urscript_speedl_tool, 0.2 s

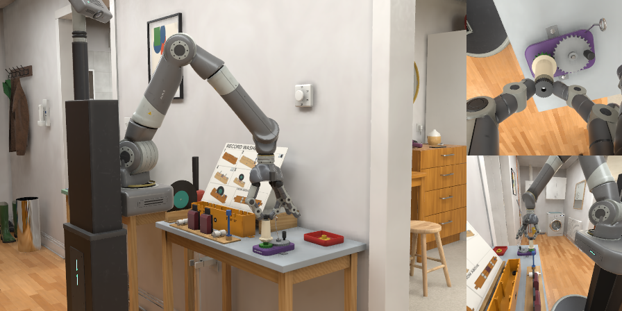R 109 365 1731, 0 100 0, 95 0 32, 19, tips 0 -23 176, 30 100 174, 0 19 178, -30 102 174. Camera 501, 0 9 100, 100 1 0

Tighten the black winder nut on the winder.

speedl(in_tool([-0.002, 0.000, 0.002, -0.04, 0.00, 2.04]), a=5)
rq_move(248)
set_thumb([0.000, 0.000, 0.000])
set_index([0.000, 0.000, 0.000])
set_middle([0.000, 0.000, 0.000])
set_ring([0.000, 0.000, 0.000])
